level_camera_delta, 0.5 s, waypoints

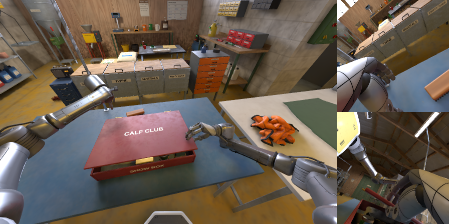R 114 514 352, -85 46 -25, -49 -87 7, 12, tips 16 36 134, 25 65 135, 7 64 135, -11 43 71. L -388 481 614, 0 100 0, 34 0 -94, 68, tips 12 -9 134, 25 -93 135, 6 -94 135, -11 -94 131. Base. Head 0 42. Camera 648, 0 67 74, 100 0 0

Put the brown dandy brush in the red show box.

R500499500500500500488t501505499i500500500m500500500r500500500 L608553545500495500501t500500500i500500500r500500500 B500500500
